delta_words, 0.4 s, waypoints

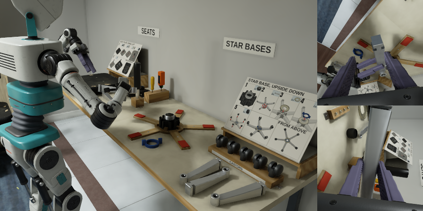R -221 470 1498, -20 33 92, 5 -94 34, 30. L -399 360 1541, 51 79 -35, 20 28 94, 61. Base. Camera 692, 0 35 94, 100 -1 0

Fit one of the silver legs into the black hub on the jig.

R up 1 tipaway 0 close 10 L right 15 down 7 tipaway 16 cw 28 tipright 9 close 5
